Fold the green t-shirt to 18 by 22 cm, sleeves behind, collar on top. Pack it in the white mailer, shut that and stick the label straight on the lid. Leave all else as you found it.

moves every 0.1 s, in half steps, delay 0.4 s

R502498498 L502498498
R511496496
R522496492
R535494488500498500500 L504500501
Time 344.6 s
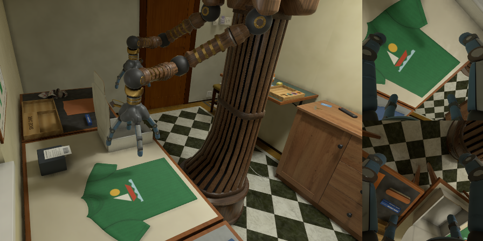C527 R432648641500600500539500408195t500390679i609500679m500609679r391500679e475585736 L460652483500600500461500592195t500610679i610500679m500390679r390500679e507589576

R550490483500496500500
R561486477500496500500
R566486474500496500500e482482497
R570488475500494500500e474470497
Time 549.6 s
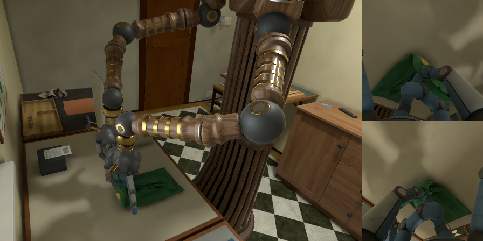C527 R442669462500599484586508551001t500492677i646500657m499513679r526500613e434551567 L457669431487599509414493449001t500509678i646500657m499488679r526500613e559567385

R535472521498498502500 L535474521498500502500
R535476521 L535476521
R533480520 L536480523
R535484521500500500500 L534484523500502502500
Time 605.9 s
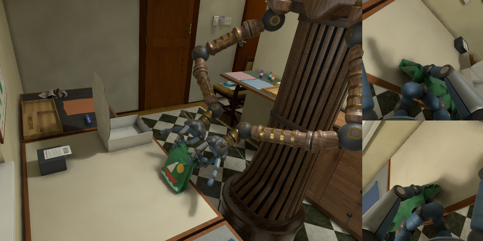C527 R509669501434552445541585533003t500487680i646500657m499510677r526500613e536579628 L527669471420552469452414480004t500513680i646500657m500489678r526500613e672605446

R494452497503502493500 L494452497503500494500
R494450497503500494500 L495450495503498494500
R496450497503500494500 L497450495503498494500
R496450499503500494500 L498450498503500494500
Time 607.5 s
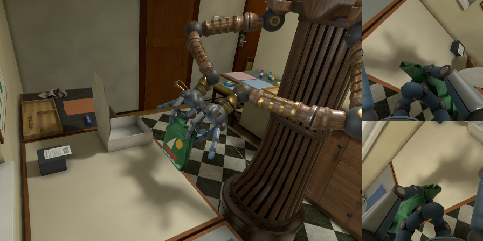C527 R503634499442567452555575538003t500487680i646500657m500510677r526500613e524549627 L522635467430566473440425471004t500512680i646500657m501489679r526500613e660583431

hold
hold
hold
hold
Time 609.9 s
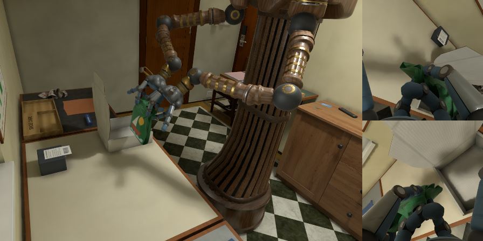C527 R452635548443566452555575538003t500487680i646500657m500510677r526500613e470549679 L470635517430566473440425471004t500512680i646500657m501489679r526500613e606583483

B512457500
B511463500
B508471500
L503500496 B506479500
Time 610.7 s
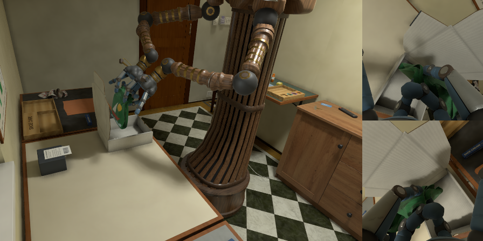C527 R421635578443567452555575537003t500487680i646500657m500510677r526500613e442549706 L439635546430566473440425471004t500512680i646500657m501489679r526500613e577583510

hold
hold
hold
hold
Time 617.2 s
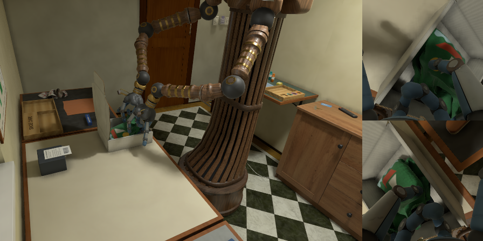C527 R431686588470590468576543549003t500488679i646500657m500511678r526500613e446565697 L450686556458590489420457457031t500534682i646500657m500483679r526500613e570594522

Lt500497497
Lt500500499
Rt500491502m500506501
Rt500489502
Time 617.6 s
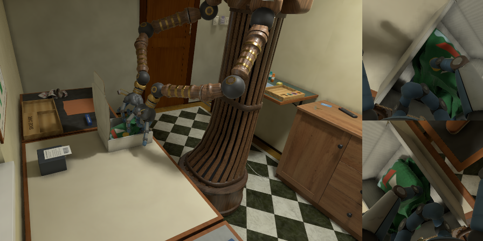C527 R431686588470590468576543549003t500488679i646500657m500511678r526500613e446565697 L450686556458590489420457457032t500535680i646500657m500483679r526500613e570594522

hold
Rt500489501 Lt500499499
Rt500489501 Lt500498499
Rt500489501
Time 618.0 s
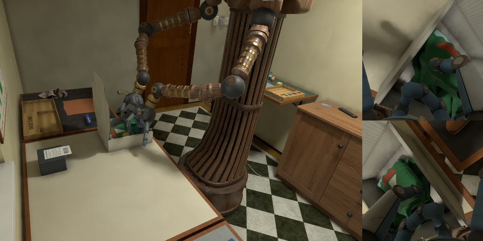C527 R431686588470590468576543549012t500482681i646500657m500514678r526500613e446565697 L450686556458590489420457457032t500535679i646500657m500483679r526500613e570594522

Rt500489501
Rt500492500
Rt500496499
Rt500500498
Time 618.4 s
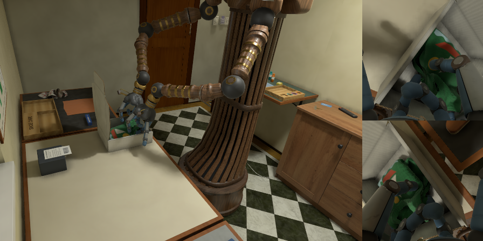C527 R431686588470590468576543549029t500469682i646500657m500517679r526500613e446565697 L450686556458590489420457457031t500533678i646500657m500483679r526500613e570594522

Rt500503498 Lt500499499
Rt500504497
Rt500502498
Rt500501499
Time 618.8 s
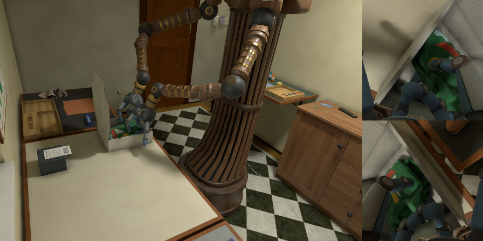C527 R431686588470590468576543549035t500462681i646500657m500517679r526500613e446565697 L450686556458590489420457457030t500533678i646500657m500483679r526500613e570594522

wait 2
R506496503 L506496503
R509494506 L509494504
R513490509 L515490505
R517486509 L519486508502500500500
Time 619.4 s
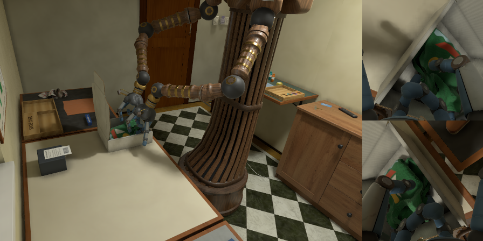C527 R431686588470590468576543549032t500465679i646500657m500517679r526500613e446565697 L450686556458590489420457457029t500532677i646500657m500483679r526500613e570594522

R522484512502498500500 L523484508
R524482515 L524482511
R524480515 L526482511
R523480517 L526480511
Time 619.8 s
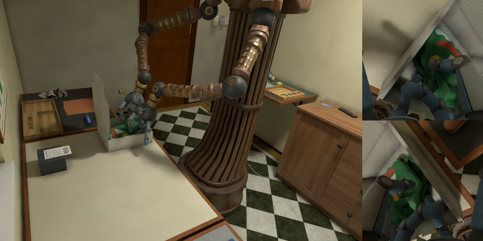C527 R433684589470590468576543549032t500465679i646500657m500517679r526500613e445564699 L452684557458590489421457457029t500532677i646500657m500483679r526500613e573594520

R523480517 L524480513
R521480516 L524478511
R521478516 L526478511
R521476516 L526476511
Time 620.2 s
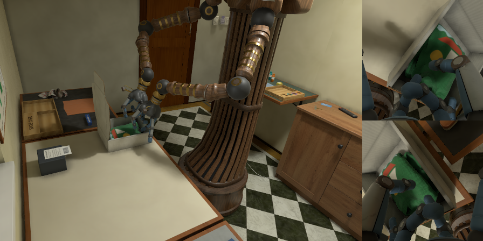C527 R438680592470590468576543549032t500465679i646500657m500517679r526500613e444563703 L458680560457590489421457457029t500532677i646500657m500483679r526500613e577593518

R518474514 L519474508e509500496
R510474510 L511474504
R505472507500502502500 L506474501498500502500
R501472504499502504500 L502470500495500503500
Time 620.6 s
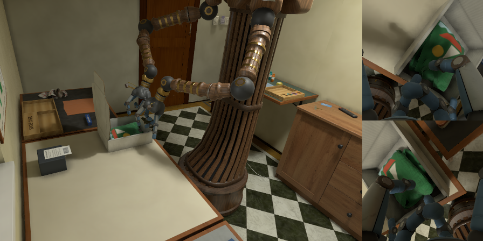C527 R443676596470590468576543549032t500465679i646500657m500517679r526500613e444560706 L463676562457590489421457457029t500532677i646500657m500483679r526500613e581593516

R499470504499500504500 L502470500
R499468504499500504500 L502470498497498504500
R499468504499500506500 L503468496495498503500
R500468502499500506500 L503466496495500503500
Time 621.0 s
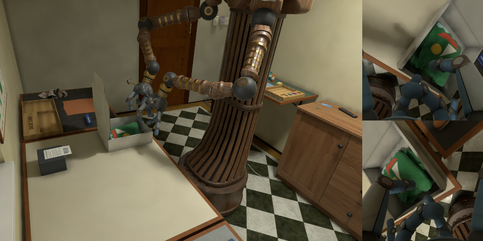C527 R444670597468589468576544549032t500465679i646500657m500517679r526500613e443558709 L464670562456589488421456458029t500532677i646500657m500483679r526500613e582592515

R498466502499502504500 L500466498497500504500
R498466502499502504500 L501466496497498504500
R498470502499500504500 L501470496
R496474501499500504500 L501474496498500502500
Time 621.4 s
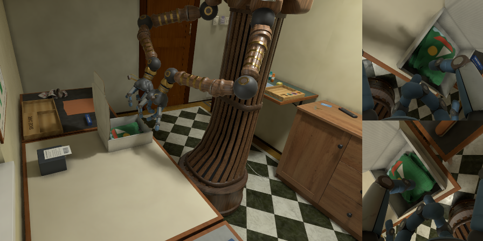C527 R443663598465588467574547548032t500465679i646500657m500517679r526500613e442554710 L464663561454588485422453458029t500532677i646500657m500483679r526500613e582590513

R498480500 L501480496
R500486500500500502500 L500484498498500502500
R500492500
hold
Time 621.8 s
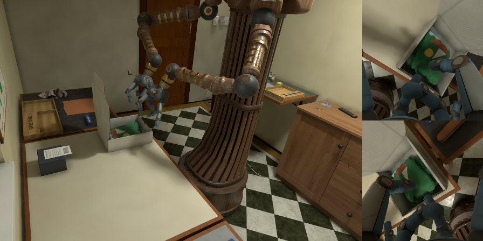C527 R442656598463587467573549547032t500465679i646500657m500517679r526500613e441550711 L464656560453587483424451458029t500532677i646500657m500483679r526500613e582587512

hold
hold
Rt500488500m500506500
Rt500479504
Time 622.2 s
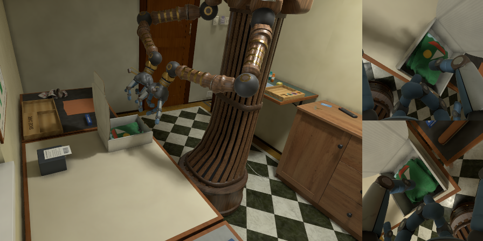C527 R442655598462586467572550547032t500465679i646500657m500517679r526500613e441549711 L464655560452586483424450459029t500532677i646500657m500483679r526500613e582587511

Rt500479504m500509503
Rt500479502m500512504
Rt500478501m500512504
Rt500478500m500510502
Rt500478499m500510502
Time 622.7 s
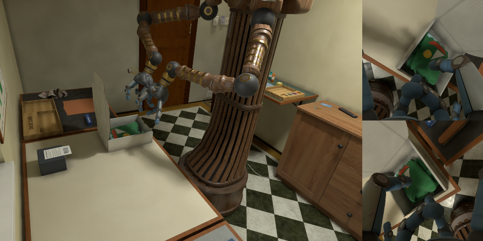C527 R442655598462586467572550547056t500447682i646500657m500523680r526500613e441549711 L464655560452586483424450459029t500532677i646500657m500483679r526500613e582587511

Rt500478497m500510501
Rt500479496m500510501
Rt500485497m500510501
Rm500511501
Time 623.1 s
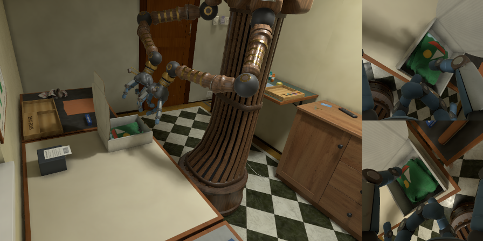C527 R442655598462586467572550547095t500421683i646500657m500536683r526500613e441549711 L464655560452586483424450459029t500532677i646500657m500483679r526500613e582587511

Rm500511501
R502498500500502500500m500511501 L502498500
R500496498500504498500m500511500 L504496499
R499494496499508496500m500511500 L505496495
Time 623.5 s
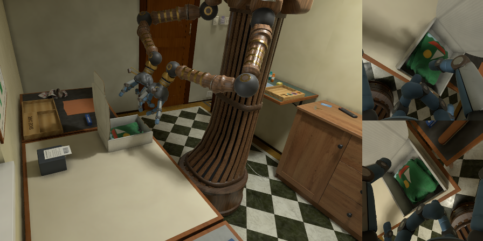C527 R442655598462586467572550547128t500400679i646500657m500547685r526500613e441549711 L464655560452586483424450459029t500532677i646500657m500483679r526500613e582587511

R497492493497514493500m500510500 L506496491
R496490491498518491500m500511499 L509496487502502502500
R494490489498522487500m500510499 L511494484
R493490484497526485500m500510499 L512492480502502502500
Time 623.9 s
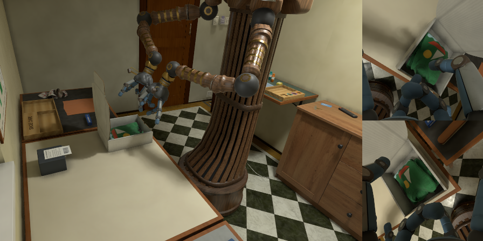C527 R441654597462587468575549545141t500399679i646500657m500560685r526500613e441550711 L464654559452586483424450459029t500532677i646500657m500483679r526500613e582586511

R491490482497528485500m500510499 L512492480502502502500
R491490482497530485500m500510498 L512492478504502503500
R493492482497530485500m500510498 L512492478e526498493
R494492480497530485500m500510498 L512492478502502502500
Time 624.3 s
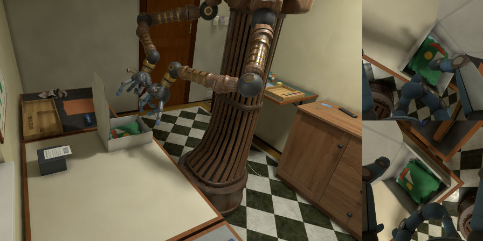C527 R440652595465590472585542530153t500399679i646500657m500572685r526500613e441552709 L466653556451586484424449459029t500532677i646500657m500483679r526500613e587585509

R491494482495530485500m500510498 L512492480502502502500
R493496482495530485500m500510497e504514478 L510492480502502502500
R494498480497530485500m500509497 L510492481502502502500
R494498478498532487500m500508498 L510492481504502503500
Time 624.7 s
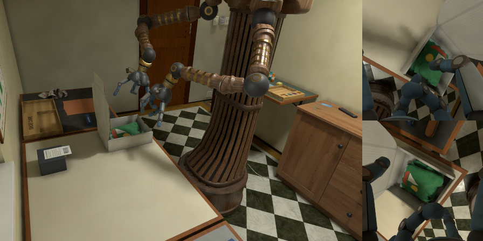C527 R438651590471593478594532508165t500399679i646500657m500584683r526500613e442556705 L468652551449585486424448460029t500532677i646500657m500483679r526500613e593584507

R496500479500532490500 L512492480504502503500
R498502479502532490500 L512490480502502502500
R496504479502532490500 L510490481502502502500
R496506479500532492500 L510492481501502504500
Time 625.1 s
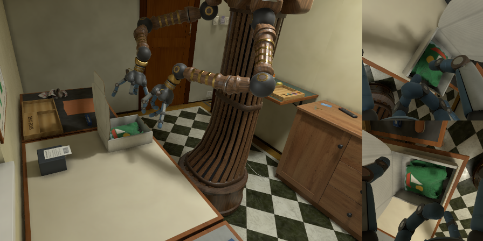C527 R436651586477595482597521484176t500399679i646500657m500595680r526500613e443559700 L470650546447584489425448460029t500532677i646500657m500483679r526500613e599582504

R496508479500532492500 L509492483503502505500
R498510477500534490500 L509490483504502503500
R501512476500534490500 L508490481506504503500
R498514477501532492500e513510454 L504490480506504503500
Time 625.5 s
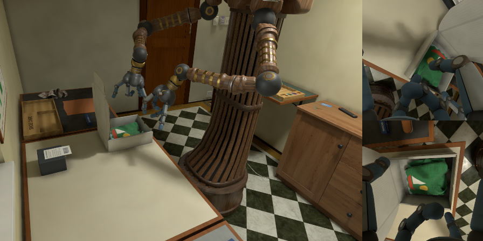C527 R435652581481597488591513461178t500399679i646500657m500597679r526500613e445563692 L472649541445583491425447460029t500532677i646500657m500483679r526500613e604580503

R498514477501532492500 L502490480506504503500
R499516475500532490500 L502490480506504503500
R500518478500532490500 L502492480506504503500
R500516478500530492500 L499492484506504503500
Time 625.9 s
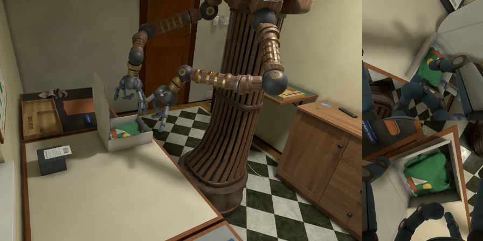C527 R435655575486599493578507438178t500399679i646500657m500597679r526500613e448567683 L473647537443582495426446460029t500532677i646500657m500483679r526500613e609577501

R502514480499524494500 L498492487506504503500
R501512486499520496500 L500492488504504503500
R500508490501516496500 L500494492504502503500
R501506494500510498500 L501494496
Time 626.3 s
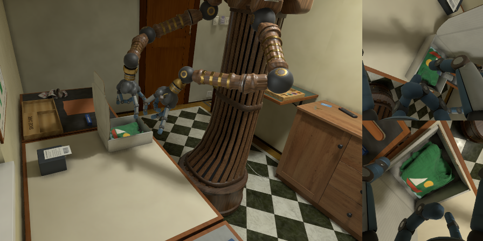C527 R435659570492600497561502421178t500399679i646500657m500597679r526500613e452570675 L473645532441581500426446460029t500532677i646500657m500483679r526500613e612573499

L500496500
R502500502498502500500
hold
R499498504500500500500
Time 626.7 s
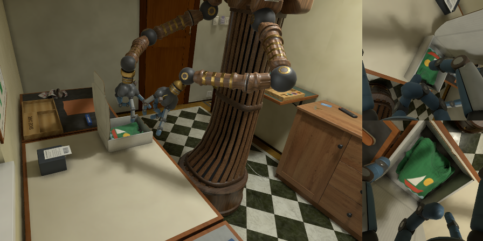C527 R435662566495600498551501414178t500399679i646500657m500597679r526500613e454572670 L473644530440580504426446460029t500532677i646500657m500483679r526500613e614571498

hold
R502498502
hold
L503498505
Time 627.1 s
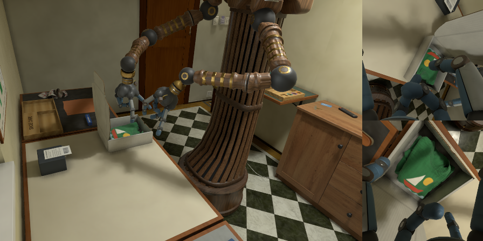C527 R434662566495600498550500414178t500399679i646500657m500597679r526500613e454572670 L473644530440580504426446460029t500532677i646500657m500483679r526500613e614571498

hold
hold
hold
Rt500510500i503500497m500498499
Ri488500510
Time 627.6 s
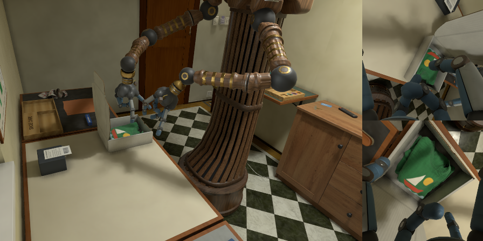C527 R435662566495600498551500414178t500399679i646500657m500597679r526500613e454572670 L473644530440580504426446460029t500532677i646500657m500483679r526500613e614572498

Ri488500510m500498500
Rt500503500
Ri488500509
Ri487500508
Ri487500508
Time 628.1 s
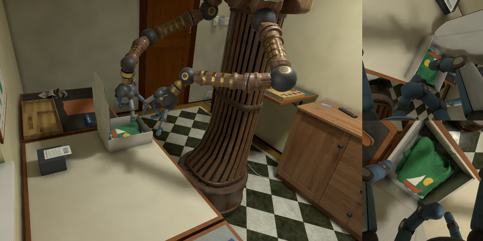C527 R435662566495600498551500414167t500409679i640500663m500595679r526500613e454572670 L473644530440580504426446460029t500532677i646500657m500483679r526500613e614572498

Ri489500506
Ri489500506
Ri490500505
hold
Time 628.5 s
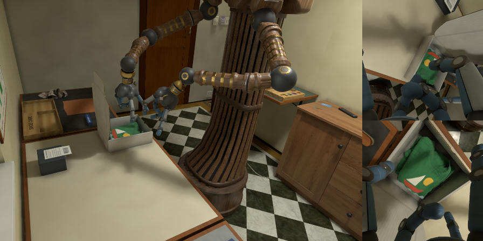C527 R435662566495600498551500414166t500410679i625500673m500595679r526500613e454572670 L473644530440580504426446460029t500532677i646500657m500483679r526500613e614571498

hold
Ri497500501
hold
R501498504i497500501
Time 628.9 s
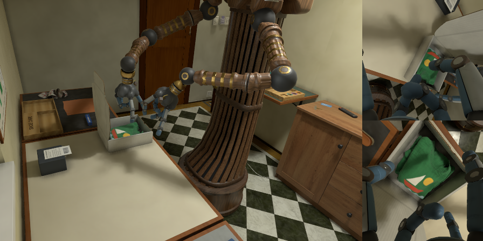C527 R435662566495600498551500414165t500410679i614500679m500595679r526500613e454572670 L473644530440580504426446460029t500532677i646500657m500483679r526500613e614571498

Ri497500500
Ri497500500
Ri497500501
Ri495500501
Ri494500501
R500506502i496500501
R498516502500500498500i495500501
R498524502i495500501
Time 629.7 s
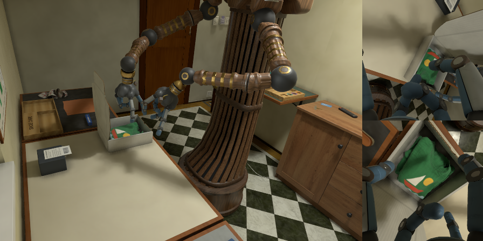C527 R435662566495600498551500414165t500410679i607500681m500595679r526500613e454572670 L473644530440580504426446460029t500532677i646500657m500483679r526500613e614571498

R498528502500500498500i496500500e510504480
R498530502500500498500i496500500
R496528499500500498500i496500500
R498528500501500496500i495500500
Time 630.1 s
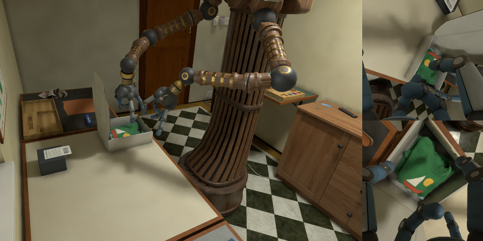C527 R434665566496600498550500414165t500410679i601500682m500595679r526500613e455573669 L473644530440580504426446460029t500532677i646500657m500483679r526500613e614571498

R498528502i495500500
R498526502500498498500i495500500
R498518502i495500500
R500508502500500500500i495500500
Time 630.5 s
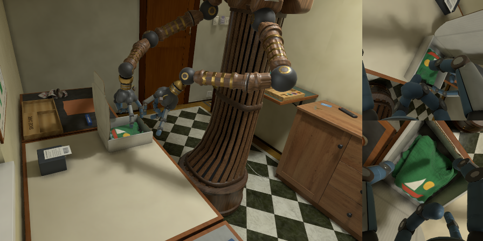C527 R433672566498600499550500414165t500410679i595500682m500595679r526500613e457575665 L473644530440580504426446460029t500532677i646500657m500483679r526500613e614571498

Ri495500500
Ri496500499
Ri496500499
Ri496500499
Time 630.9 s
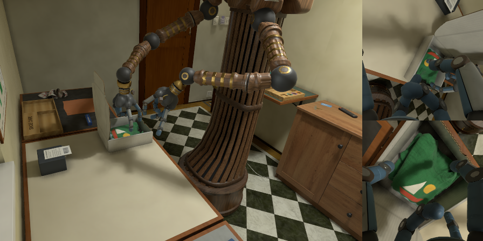C527 R433677566500600500551500414165t500410679i589500682m500595679r526500613e459577663 L473644530440580504426446460029t500532677i646500657m500483679r526500613e614571498

R502506502i495500499
R502516502i495500499
R502526502i495500499
R501530504i495500499
R501532504i495500499
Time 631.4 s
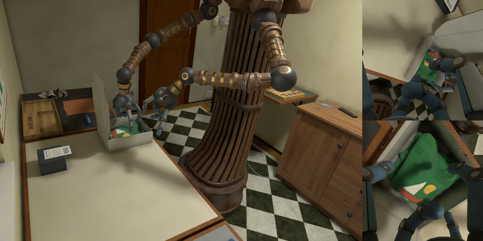C527 R433677566500600500551500414165t500410679i582500681m500595679r526500613e460577663 L473644530440580504426446460029t500532677i646500657m500483679r526500613e614571498

R502532502i495500499
R502532502i497500499
R502532502
R502526502
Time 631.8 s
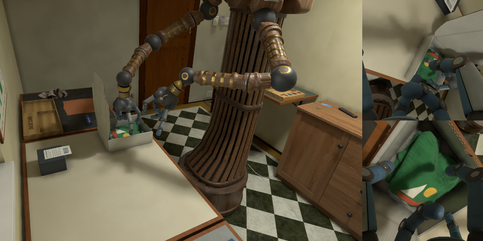C527 R433684566500600500551500414165t500410679i576500680m500595679r526500613e462580661 L473644530440580504426446460029t500532677i646500657m500483679r526500613e614571498

R501520504m500500499e510502478
R501510504m501501499
hold
Rm500501500
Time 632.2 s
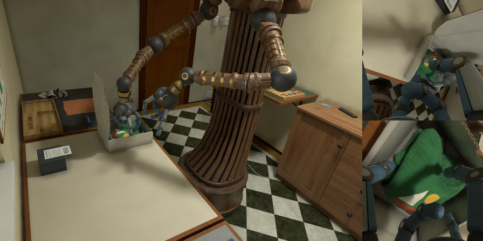C527 R433691565501600500551500414165t500410679i572500679m500594679r526500613e466582658 L473644530440580504426446460029t500532677i646500657m500483679r526500613e614571498

hold
hold
hold
hold
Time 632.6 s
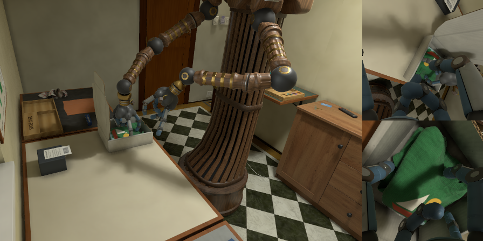C527 R433693566500600500551500414166t500410679i572500679m500595679r526500613e466582657 L473644530440580504426446460029t500532677i646500657m500483679r526500613e614571498

R502500502
R502504502
R502508502
R502508502
R501508504
R501508504
R502510502
